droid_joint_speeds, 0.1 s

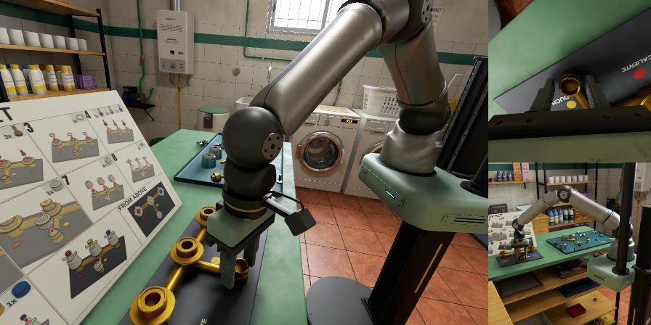R joints -34 54 3 74 -3 52 77, 555 375 902, 0 0 -100, 62 78 0, 46. Torso joints 572. Base. Camera 578 654 1210, -5 -92 -39, -100 2 8

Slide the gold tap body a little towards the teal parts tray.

[-0.05, 0.03, -0.04, -0.09, -0.03, 0.12, 0.04, 0.95, 0.000, 0.000, 0.000, 0.00]
